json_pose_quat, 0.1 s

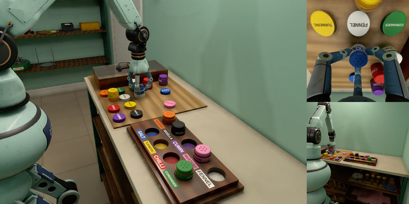R 465 134 45, 1 0 -100, 50 87 0, 41, tips 0 -27 145, 26 14 146, -25 14 146. Base. Camera 136 -768 494, 36 81 -47, 91 -40 0
{"arm": {"position": [0.465, 0.134, 0.045], "rotation": [0.003, 0.258, 0.966, 0.001], "gripper": 0.041, "thumb": [0.000, -0.027, 0.145], "index": [0.026, 0.014, 0.146], "middle": [-0.025, 0.014, 0.146]}, "base": [0.000, 0.000, 0.000]}

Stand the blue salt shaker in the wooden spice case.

{"arm": {"position": [0.465, 0.131, 0.060], "gripper": 0.026, "thumb": [0.000, -0.009, 0.137], "index": [0.000, 0.000, 0.133], "middle": [0.000, 0.000, 0.132]}}
